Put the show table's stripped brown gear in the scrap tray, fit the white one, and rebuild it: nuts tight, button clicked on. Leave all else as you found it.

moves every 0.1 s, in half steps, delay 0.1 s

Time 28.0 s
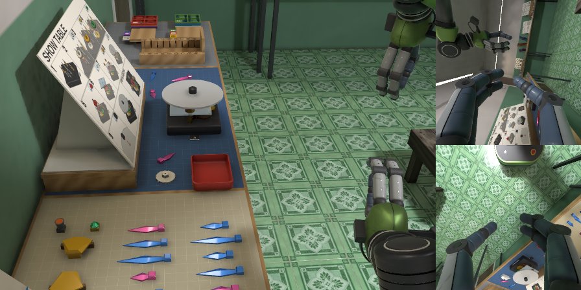C534 R587599443500600500433500425038t500472645i512527646m488527646e654557397 L565612390515482597503598518016t500517645i512484647m488484647e621558299

Rt500499500
hold
hold
hold
B501499501
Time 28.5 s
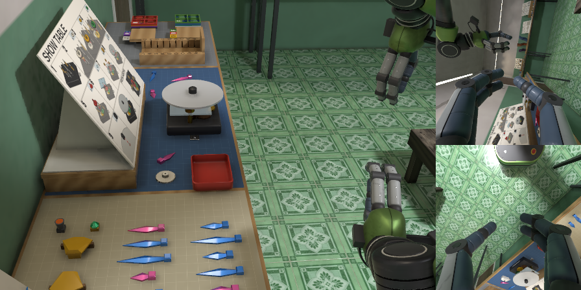C534 R587601443500600500433500425039t500471645i512528646m488528646e654560397 L565614390515482597503598518016t500517645i512484647m488484647e622561299

B504495505
B508489510
B512484515
B516479520
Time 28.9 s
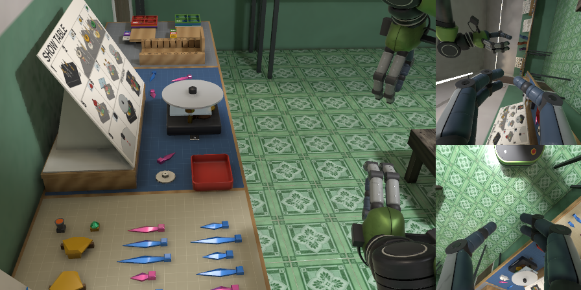C534 R586601445500600500435500424039t500471645i512528646m488528646e653559399 L564614391513482597503598518016t500517645i512484647m488484647e622561301

B520474525
B524469529
B527465534
B530462538
